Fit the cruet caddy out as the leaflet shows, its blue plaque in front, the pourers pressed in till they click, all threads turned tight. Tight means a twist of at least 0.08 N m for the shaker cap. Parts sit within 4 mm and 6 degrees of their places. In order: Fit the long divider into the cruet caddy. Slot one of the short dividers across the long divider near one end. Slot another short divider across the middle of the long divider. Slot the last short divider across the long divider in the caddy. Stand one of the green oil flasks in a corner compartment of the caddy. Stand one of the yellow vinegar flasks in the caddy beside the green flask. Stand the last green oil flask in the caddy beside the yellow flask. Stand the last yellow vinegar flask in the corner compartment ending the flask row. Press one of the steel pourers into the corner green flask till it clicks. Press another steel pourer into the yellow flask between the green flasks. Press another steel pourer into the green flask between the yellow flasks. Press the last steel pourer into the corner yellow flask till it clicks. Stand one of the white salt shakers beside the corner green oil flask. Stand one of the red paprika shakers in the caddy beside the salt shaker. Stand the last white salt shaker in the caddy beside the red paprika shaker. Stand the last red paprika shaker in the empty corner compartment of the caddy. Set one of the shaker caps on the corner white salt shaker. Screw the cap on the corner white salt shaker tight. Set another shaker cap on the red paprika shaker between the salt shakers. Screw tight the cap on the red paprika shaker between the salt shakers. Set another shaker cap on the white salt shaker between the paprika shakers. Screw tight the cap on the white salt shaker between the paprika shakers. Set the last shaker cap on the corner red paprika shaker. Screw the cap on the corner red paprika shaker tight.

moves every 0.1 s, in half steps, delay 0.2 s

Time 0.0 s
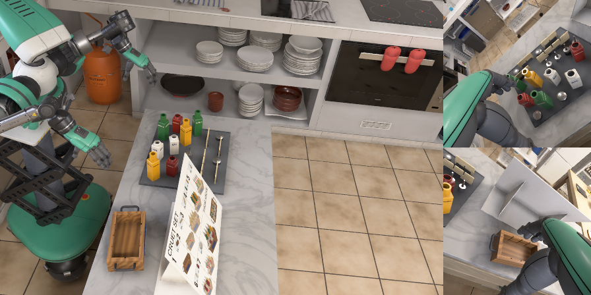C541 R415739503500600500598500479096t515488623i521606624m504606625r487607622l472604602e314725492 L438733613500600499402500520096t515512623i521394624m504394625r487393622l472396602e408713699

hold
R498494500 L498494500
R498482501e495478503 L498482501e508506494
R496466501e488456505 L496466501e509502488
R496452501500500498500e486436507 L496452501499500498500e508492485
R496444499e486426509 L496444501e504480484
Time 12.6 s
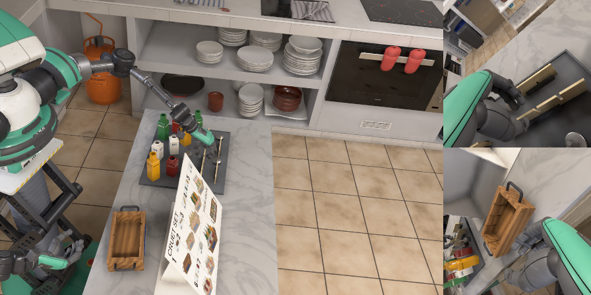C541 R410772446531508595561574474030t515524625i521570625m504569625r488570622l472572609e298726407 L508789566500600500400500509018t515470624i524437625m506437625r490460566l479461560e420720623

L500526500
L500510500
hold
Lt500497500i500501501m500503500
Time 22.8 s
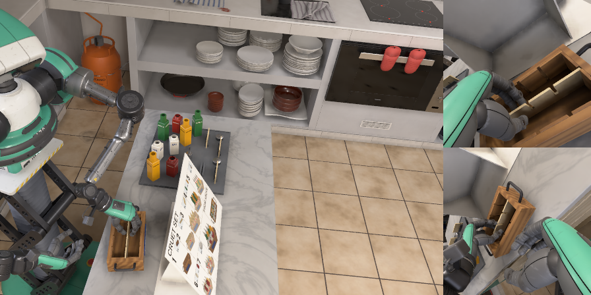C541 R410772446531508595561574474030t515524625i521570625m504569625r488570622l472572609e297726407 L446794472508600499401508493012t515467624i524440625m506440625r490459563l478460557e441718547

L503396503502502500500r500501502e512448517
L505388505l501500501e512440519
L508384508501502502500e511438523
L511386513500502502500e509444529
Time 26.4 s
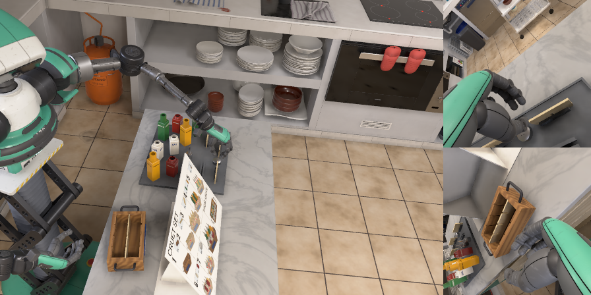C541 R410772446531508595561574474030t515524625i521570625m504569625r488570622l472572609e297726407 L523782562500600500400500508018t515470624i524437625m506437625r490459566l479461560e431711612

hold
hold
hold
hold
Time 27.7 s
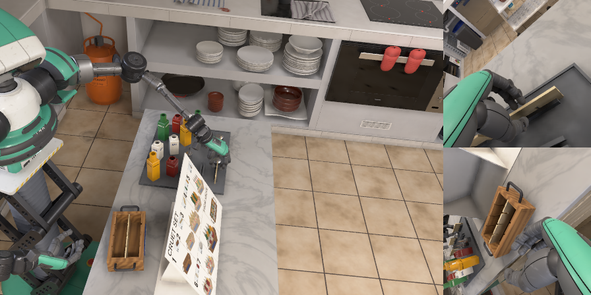C541 R410772446531508595561574474030t515524625i521570625m504569625r488570622l472572609e298726407 L523795561500600500400500509018t515470624i524437625m506437625r490459566l479461560e433716608

Lt500496500m500505500
Lt500496500i500505500m500505500
Lt500496500i500505500m500505500
Li500505500m500505500
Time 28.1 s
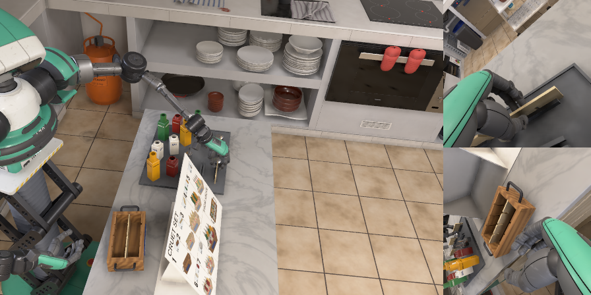C541 R410772446531508595561574474030t515524625i521570625m504569625r488570622l472572609e298726407 L523795561501600500400501509010t515466624i524441625m506442625r490459566l479461560e433716608

Lt500496500i499505500m500505500
Lt500496500i499505500m500504500
Lt500496499i499502499m500502499
Lt501488495i499505497m499505496r500500498l500499498
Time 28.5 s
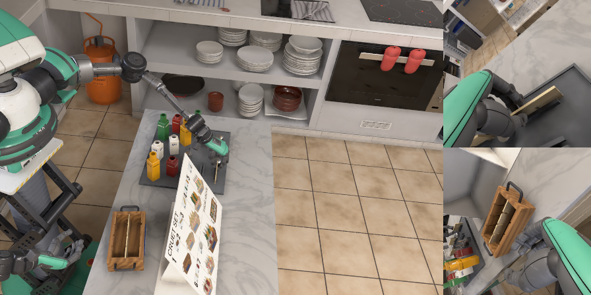C541 R410772446531508595561574474030t515524625i521570625m504569625r488570622l472572609e298726407 L523795561501600500400501509002t515463625i524446626m506447626r490459566l479461560e433716608

Lt502480491i498508495m499508494r500500497l501500497
Lt502480492i498509496m499509495l501499497
Lr500500497l501499497
Lr500500497
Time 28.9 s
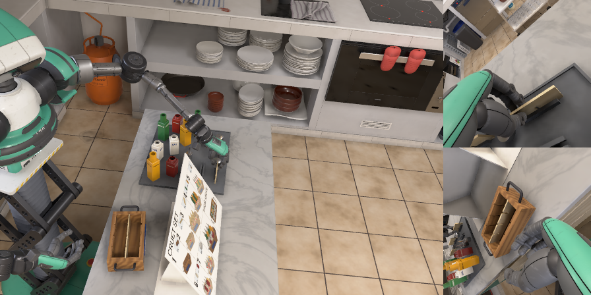C541 R410772446531508595561574474030t515524625i521570625m504569625r488570622l472572609e298726407 L523795561501600500400501509000t515461623i524447625m506447625r490459564l479461557e433716608

Li497510496m500510495l500500498
Lr500500497l500500498
hold
Lr500499497l500499498
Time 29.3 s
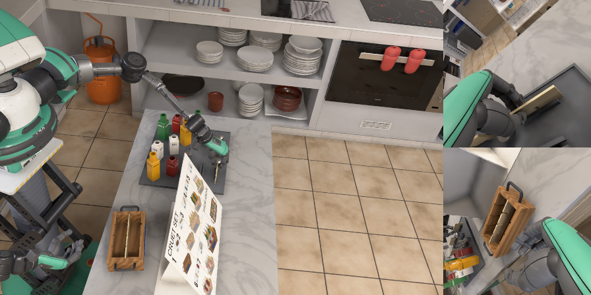C541 R410772446531508595561574474030t515524625i521570625m504569625r488570622l472572609e298726407 L523795561501600500400501509000t515461624i523447625m507447625r490460560l479460555e433716608

L500480500
L500448500500502500500
L500412500500508500500r500499499l500499498
L499390498500516500500
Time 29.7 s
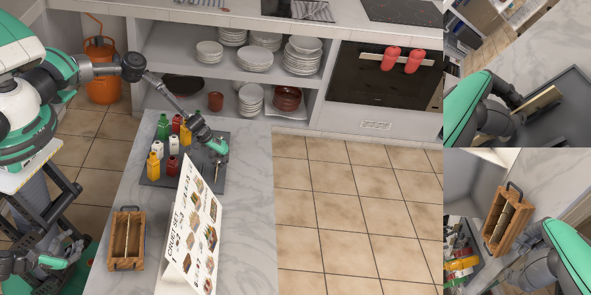C541 R410772446531508595561574474030t515524625i521570625m504569625r488570622l472572609e298726407 L523793561501600500400501509000t515461624i523447625m507447625r490459557l478459552e433715609

L497378495500522500500
L496376493500524500500r499499499e489460520
L493378488498524500500e492462515
L490378483498522500500e493466511
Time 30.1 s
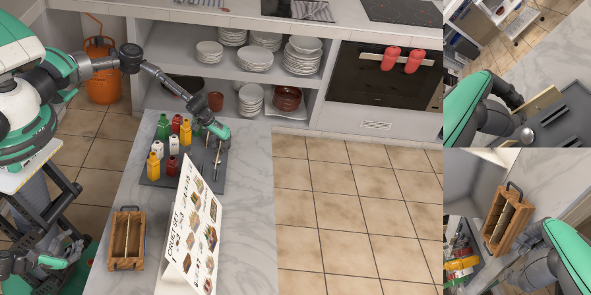C541 R410772446531508595561574474030t515524625i521570625m504569625r488570622l472572609e298726407 L523772561501600500402501520000t515461624i523447625m507447625r490458557l478458551e430709614

L486380480500522500500e494470507
L482382473500524500500
L476386463500524500500
L469394451500522500500
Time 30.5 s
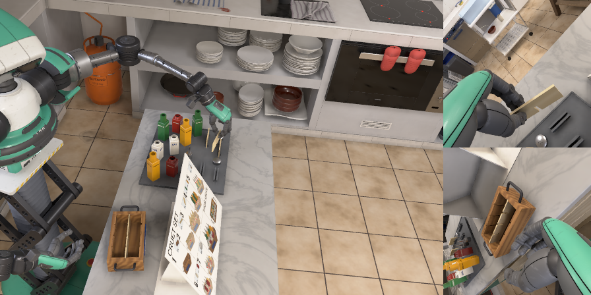C541 R410772446531508595561574474030t515524625i521570625m504569625r488570622l472572609e298726407 L520748557502600500406502535000t515461624i523447625m507447625r490457556l478458550e429702617

L458412434500522500500
L447434419498522500500
L440458407498522501500e511482482
L435478402498522500500e513482480
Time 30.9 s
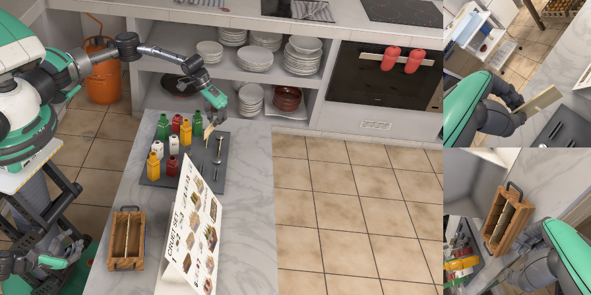C541 R410772446531508595561574474030t515524625i521570625m504569625r488570622l472572609e298726407 L513728546503600499413503549000t515461624i523447625m507447625r490457556l478458550e429698615

L434494400500524500500
L432500399500524500500i499509496
L432500397500522500500
L432500397498522500500
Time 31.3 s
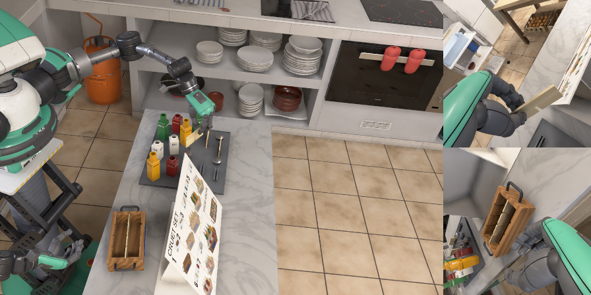C541 R410772446531508595561574474030t515524625i521570625m504569625r488570622l472572609e298726407 L500724527503600498422504563000t515461624i523447625m507447625r490457556l478458550e432695612

L432498397498524500500e522490460
L434498400498524501500i497508497m498510495e524486452
L434496400498522500500
L432498399498522500500
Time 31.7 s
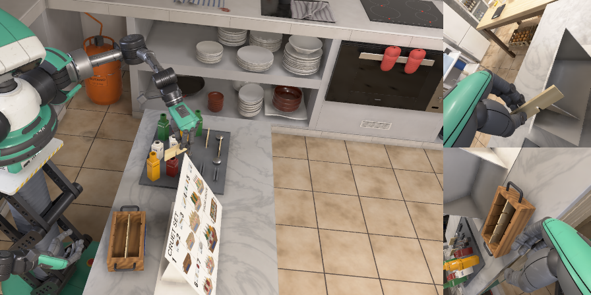C541 R410772446531508595561574474030t515524625i521570625m504569625r488570622l472572609e298726407 L486724507503600497433504574000t516461624i525447625m507447625r490457556l478458550e436694604

L432500397498522500500
L432500397498522500500e521490431
L434506400498522500500e519494430
L435520404498524500500e515498428
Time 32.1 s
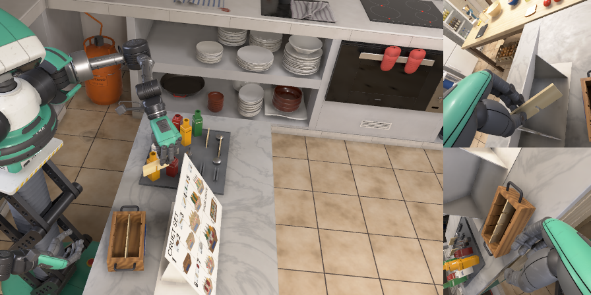C541 R410772446531508595561574474030t515524625i521570625m504569625r488570622l472572609e298726407 L473724486503600496445505583000t516461624i524447625m506448625r490457556l478458550e441692592

L441540412498524500500
L448572424498522500500
L459592439498522500500
L470606454498522501500
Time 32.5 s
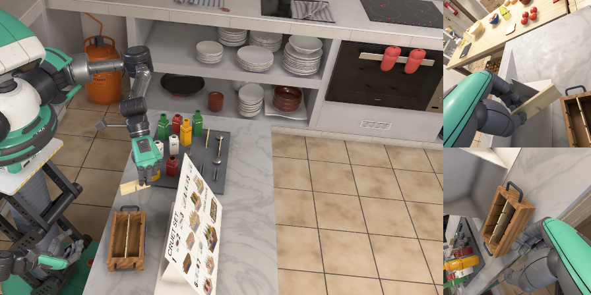C541 R410772445531508595561574474030t515524625i521570625m504569625r488570622l472572609e298726407 L460729468502600496459505591000t516461624i524447625m506448625r490457556l478458550e444691578

L479616468498522501500e504554476
L484620480496522499500e501556486
L489622487496524499500e499560487
L494626492498524500500e496566491
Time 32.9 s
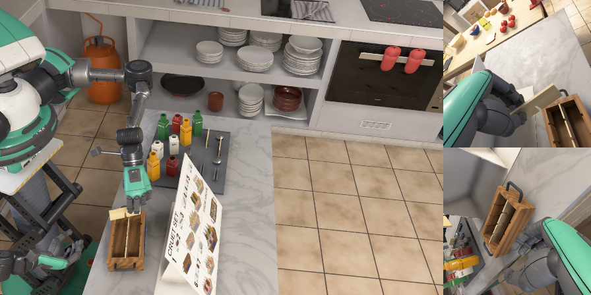C541 R410772445531508595561574474030t515524625i521570625m504569625r488570622l472572609e298726407 L454751458501600494474506596000t516461624i524447625m506448625r490457556l478458550e446701570

L497614495498520500500e494558490
L498596500498514500500e494548492
L498568501498508500500
L500532502
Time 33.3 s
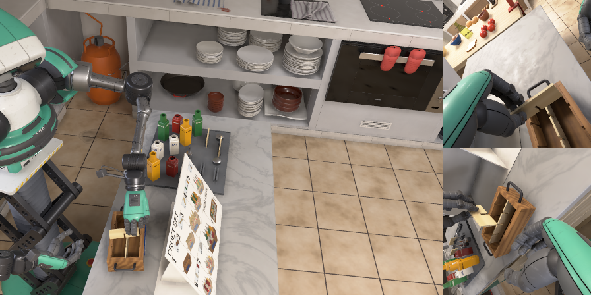C541 R410772446531508595561574474030t515524625i521570625m504569625r488570622l472572609e298726407 L453774456501600493488507599000t516461624i524447625m506448625r490457556l478458550e445713567

hold
hold
hold
L500500500500502498500
L501502496499506494500
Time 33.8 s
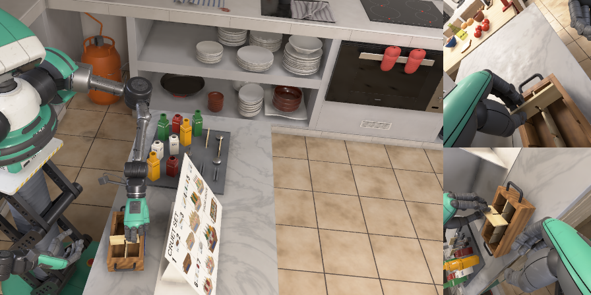C541 R410772446531508595561574474030t515524625i521570625m504569625r488570622l472572609e298726407 L453780457501600492491508599000t516461624i524447625m506448625r490457556l478458550e445717567

L499504494501512488500
L499506494500510490500
L499506498
L500506500
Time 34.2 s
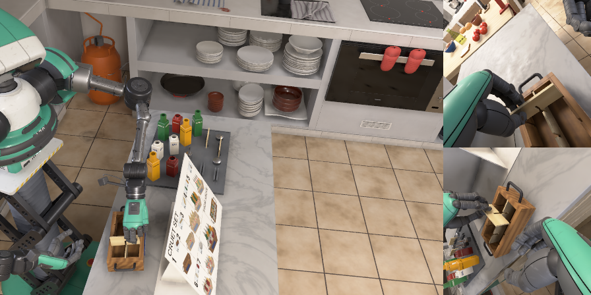C541 R410772446531508595561574474030t515524625i521570625m504569625r488570622l472572609e298726407 L453781456506600493496508600000t516461624i524447625m506448625r490457556l478458550e445717566

L500506500
L498504500
L496504499
L500504500499500506500
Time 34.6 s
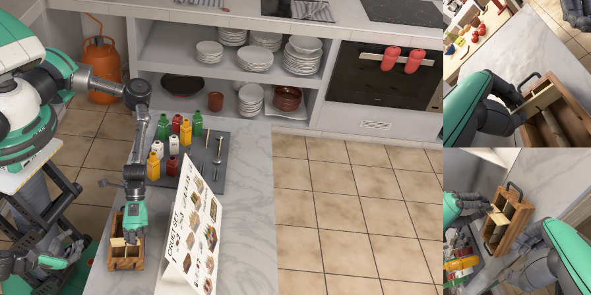C541 R410772446531508595561574474030t515524625i521570625m504569625r488570622l472572609e298726407 L453782456506600492497508600000t516461624i524447625m506448625r490457556l478458550e444718565

L504508501499500512500
L504510501499500512500
L502510500
L502508500
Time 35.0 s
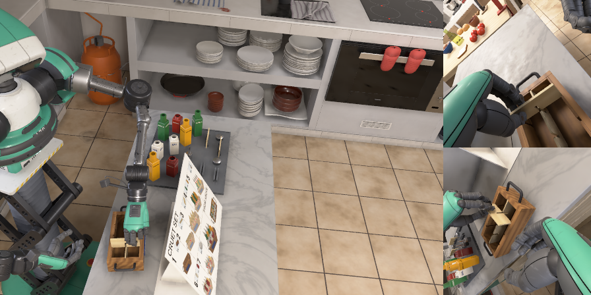C541 R410772446531508595561574474030t515524625i521570625m504569625r488570622l472572609e298726407 L453784456501600492496508600000t515461624i524447625m506448625r490457556l478458550e444719565

hold
hold
hold
hold
hold
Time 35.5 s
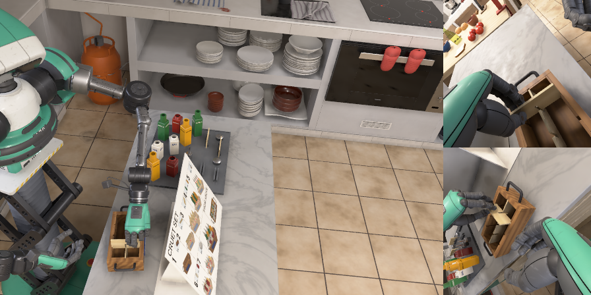C541 R410772446531508595561574474030t515524625i521570625m504569625r488570622l472572609e298726407 L454785456500600492496508600000t515461624i524447625m506448625r490457556l478458550e444720565

Lt500482492m499509495
L500498500
hold
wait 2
L500508502
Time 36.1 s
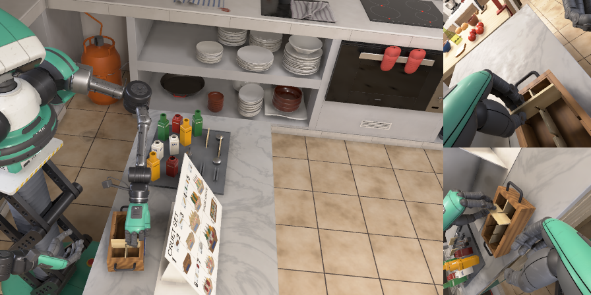C541 R410772446531508595561574474030t515524625i521570625m504569625r488570622l472572609e298726407 L454785455500600492496508600000t515461623i524447625m506448625r490457556l478458550e444720565

L500518502498498500500
L500528502
L500532500e497510495
L500536500
L500532500
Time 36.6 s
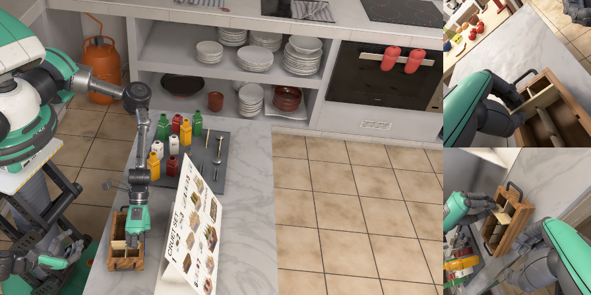C541 R410772446531508595561574474030t515524625i521570625m504569625r488570622l472572609e298726407 L454788456500600491496509599000t515461623i524447625m506448625r490457556l478458550e443722565

L500522500
hold
L498500500
hold
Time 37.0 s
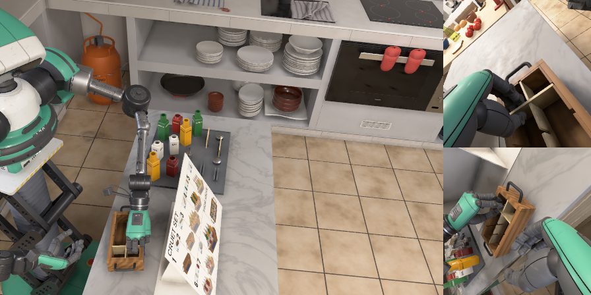C541 R410772445531508595561574474030t515524625i521570625m504569625r488570622l472572609e298726407 L454794456500600491496509599000t515461623i524447625m506448625r490457556l478458550e443724564

hold
hold
Lt501487495i499507497m499507496
L500498500t500495499i500502499m500502499
L500496500t500501500i500499500m500499500
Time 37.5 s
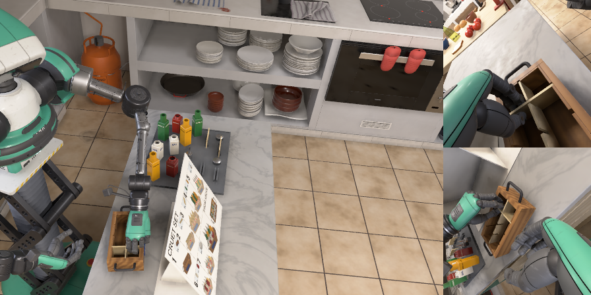C541 R410772446531508595561574474030t515524625i521570625m504569625r488570622l472572609e298726407 L454794456500600491496509599000t515461623i524447625m506448625r490457556l478458550e443724564

Lt500501500i499498500m500499500
Lt500501500i500498500m500498500
L500498500t500502500i500498500m500498500
Lt500504500i500497500m500496500
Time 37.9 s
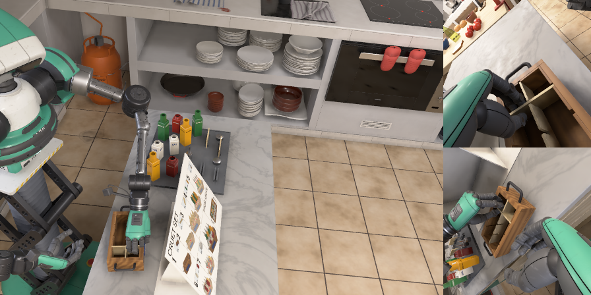C541 R410772446531508595561574474030t515524625i521570625m504569625r488570622l472572609e298726407 L454794456500600491496509599002t515463624i524445625m506446625r490457556l478458550e443724564

Lt500503500i500496500m500496500r500500501l500500501
Li500496500m500496500r500500503l500502504
L500478502500498500500m500497500r500501504l501503504
L500440502500494500500r500502507l500501504
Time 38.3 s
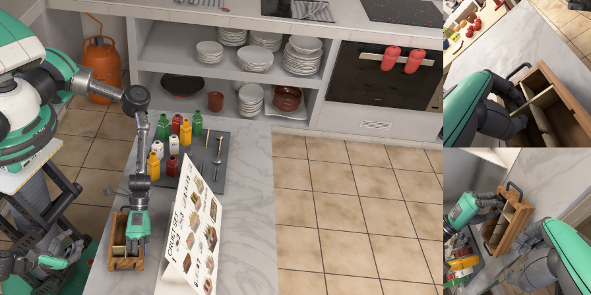C541 R410772446531508595561574474030t515524625i521570625m504569625r488570622l472572609e298726407 L454794455500600491496509599010t515466624i524441625m506442625r490457557l478458551e443724564

L501404502500488500500l500500502e513450515
L503384503502484500500r500499503l500500502e513440515
L504378507502480500500r500500502e511438515
L506378510502480500500t500501500l501500502e508438518
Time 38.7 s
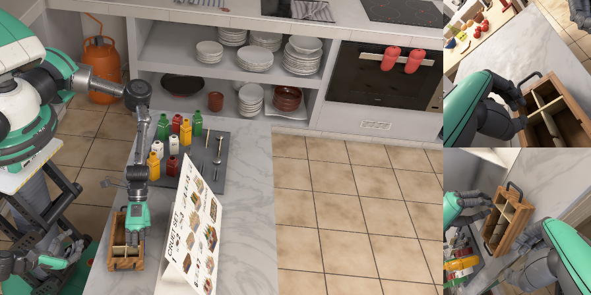C541 R410772446531508595561574474030t515524625i521570625m504569625r488570622l472572609e298726407 L454781456501600491490509599012t515466624i524439625m506439625r490459564l478460556e444719566

L509380514502480500500e505438522
L511382521502480500500r500501501l501500502e502440519
L515384530502480500500t500503500i500497500m500497500e499444529
L521386542502480500500r500500501e496446534
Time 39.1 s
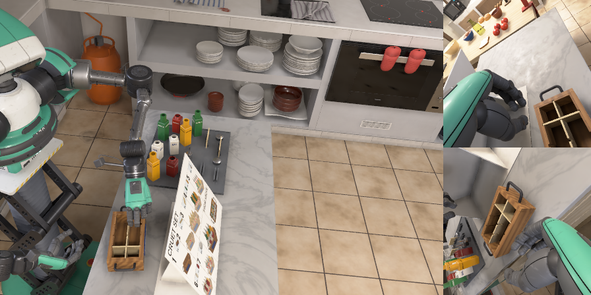C541 R410772446531508595561574474030t515524625i521570625m504569625r488570622l472572609e298726407 L455757458502600492476508597013t515467624i524439625m506439625r490459565l479460558e446707570

L528402556502480500500m500498500l500500501e493458546
L537412570502478500500e489458555
L544444589503478503500
L550470600501480502500
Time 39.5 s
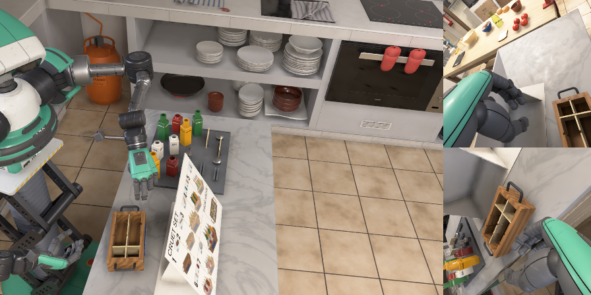C541 R410772445531508595561574474030t515524625i521570625m504569625r488570622l472572609e297726407 L460735467503600493463508593018t515470624i524436625m506437625r490460566l479461559e445696577

L554492608502480500500
L554502610502480500500
L554506610504480501500e469508579
L552508609503480503500e466506574
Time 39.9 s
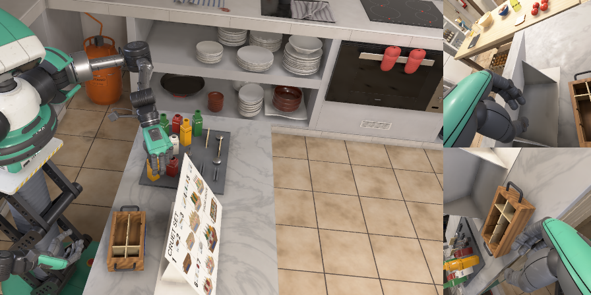C541 R410772446531508595561574474030t515524625i521570625m504569625r488570622l472572609e298725406 L470729487503600494450507586018t515470624i524436625m506437625r490460566l479461559e442694592

L552506607502480500500e465506568
L554506608502480500500e462508563
L554506608502480500500e462508557
L554506610501480502500
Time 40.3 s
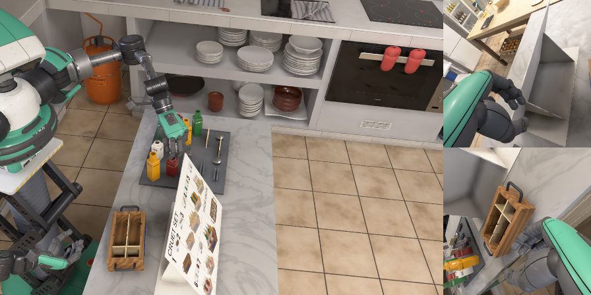C541 R410772446531508595561574474030t515524625i521570625m504569625r488570622l472572609e298726406 L480731509503600495438506578018t515470624i524436625m506437625r490460566l479461559e435696607

L554506610502480500500
L554506608502480500500
L552506607502478500500
L554506608501478502500
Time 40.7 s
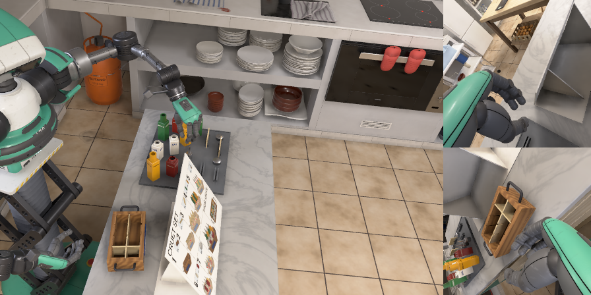C541 R410772446531508595561574474030t515524625i521570625m504569625r488570622l472572609e298726406 L491732531503600496428505569018t515470624i524436625m506437625r490460566l479461559e427698618

L554506608502480500500
L554506608502480500500
L554506610502480500500
L554506610502480500500
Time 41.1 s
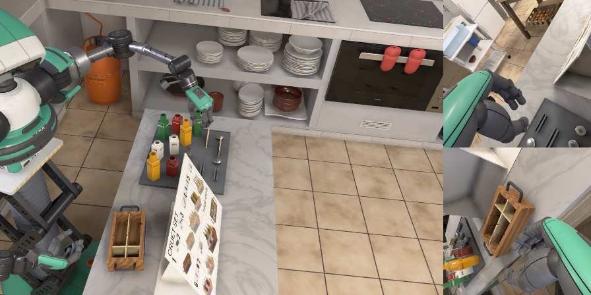C541 R410772446531508595561574474030t515524625i521570625m504569625r488570622l472572609e298726406 L502734553503600498419504558018t515470624i524436625m506437625r490460566l479461559e421700624

L552510607502480500500e492498508
L553512605502478500500e497496505
L551522603502478500500e500498500
L548542598502480500500
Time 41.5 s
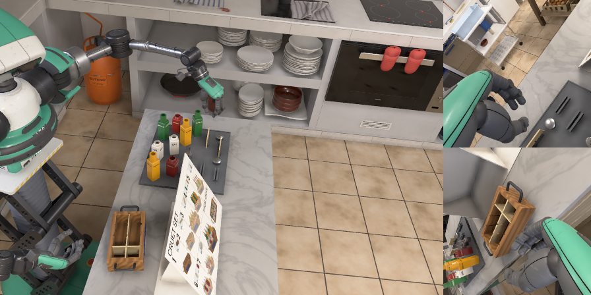C541 R410772446531508595561574474030t515524625i521570625m504569625r488570622l472572609e298725406 L513735574502600499411502546018t515470624i524436625m506437625r490460566l479461559e418701626

L543566586502480500500
L535588570500480500500
L527604552500480500500
L520612538502478500500
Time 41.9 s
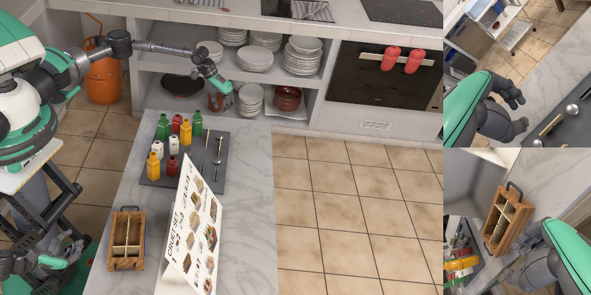C541 R410772446531508595561574474030t515524625i521570625m504569625r488570622l472572609e298726406 L523745593501600499406501533018t515470624i524436625m506437625r490460566l479461559e419701626

L512618526502478500500
L508620516502480500500
L504618507500482500500e516526483
L501610502500484500500e519522480
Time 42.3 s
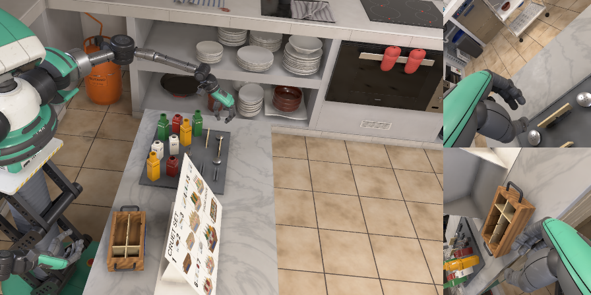C541 R410772446531508595561574474030t515524625i521570625m504569625r488570622l472572609e298726406 L526767601500600500402500519018t515470624i524436625m506437625r490460566l479461559e421706624

L500580500500488498500
L500540498
hold
L499500498
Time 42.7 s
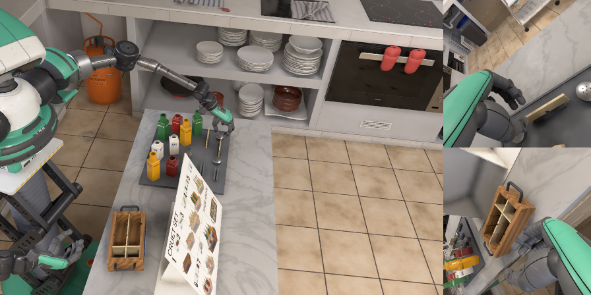C541 R410772446531508595561574474030t515524625i521570625m504569625r488570622l472572609e298726406 L527786602500600500400500509018t515470624i524436625m506437625r490460566l479461559e424711621

hold
L500502500
L500518498
L501534496
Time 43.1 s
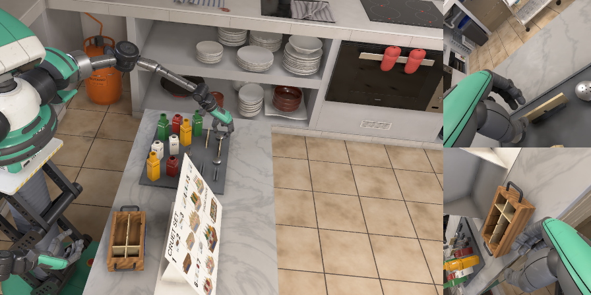C541 R410772446531508595561574474030t515524625i521570625m504569625r488570622l472572609e298726406 L527787601500600500400500509018t515470624i524436625m506437625r490460566l479461559e424711620

L500542498
L502538500
L500524500
hold
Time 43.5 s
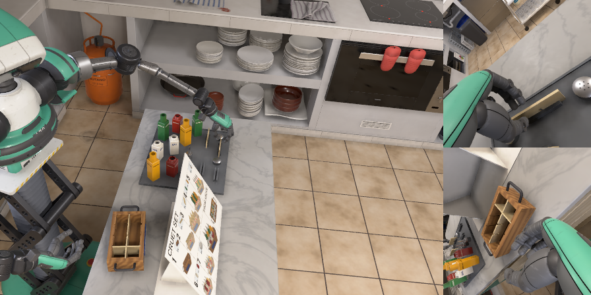C541 R410772446531508595561574474030t515524625i521570625m504569625r488570622l472572609e298726406 L527793601500600500400500509018t515470624i524436625m506437625r490460566l479461559e426713619

hold
Lt500499500i500503500m500502500
Lt500497500i500505500m500505500
hold
Lt500497501i500505500m500505500
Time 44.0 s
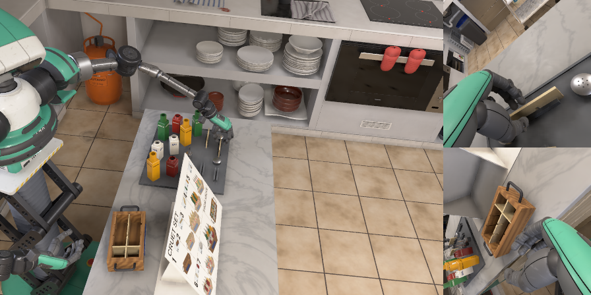C541 R410772446531508595561574474030t515524625i521570625m504569625r488570622l472572609e298726406 L527795601500600500400500509018t515470624i524437625m506437625r490460566l479461559e426715618

Lt500497501i500505500m500505500
Lt500497500i500505500m500505500
Lt500495500i500506500m500505500
Lt500495500m500505500
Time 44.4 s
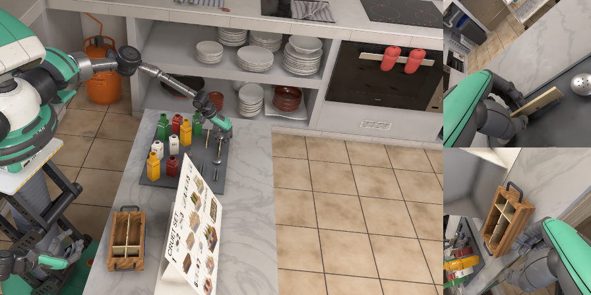C541 R410772446531508595561574474030t515524625i521570625m504569625r488570622l472572609e298726406 L527795601500600500400500509008t515466625i524443626m506443625r490460566l479461559e426715618

Lt500497500
Lt501492497i498504498m500503498r500500499l500500499
Lt501484494i497507497m499506496r500500497l500500497
Lt502478490i497510495m499509494l501500497
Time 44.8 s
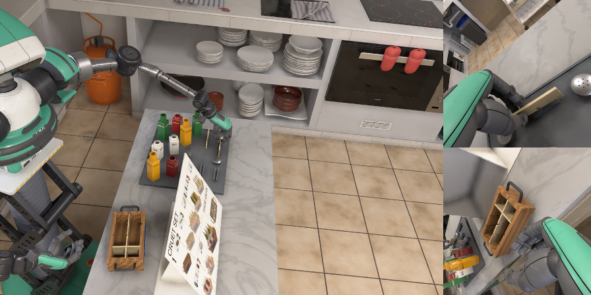C541 R410772446531508595561574474030t515524625i521570625m504569625r488570622l472572609e298726406 L527795601500600500400500509001t515464625i525448626m507448626r490460566l479461559e426714618

Lr500500497
Lt502479492i498511496m499510495r500500497l501499498
L500482500i497511496l501500498
L500450500500502500500r500500497l500500498
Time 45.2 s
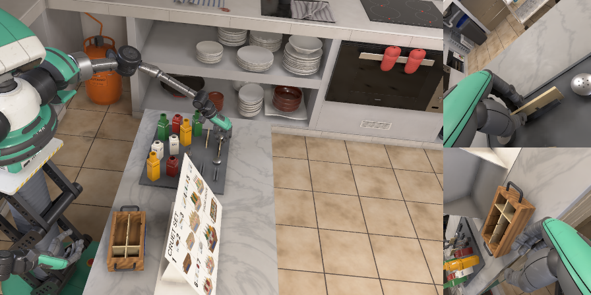C541 R410772446531508595561574474030t515524625i521570625m504569625r488570622l472572609e298726406 L527795601500600500400500509000t515462624i524448625m507448625r490460563l479461557e426715618

L499416498500508500500r500500497l500500498
L497394495500516500500
L494386490500520500500r500499497l500499498
L492382484498520500500
